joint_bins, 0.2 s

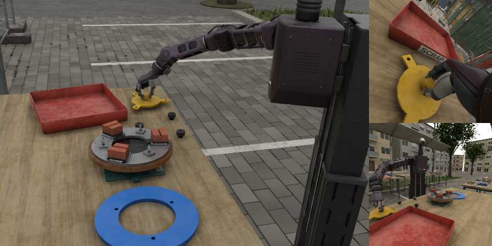R joints 71 50 -99 42 123 -33 -37, 604 -416 43, 0 0 -100, 98 20 0, 20, tips 13 22 105, 20 55 105, 4 55 105, -8 36 47, -19 35 43. Torso joints 740. Base. Camera 200 1103 651, 14 -90 -42, -98 -17 4

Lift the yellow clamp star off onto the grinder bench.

120 122 136 116 133 127 117 19 128 128 128 128 128 128 128 128 128 128 128 128 128 128 128 128 128 128 128
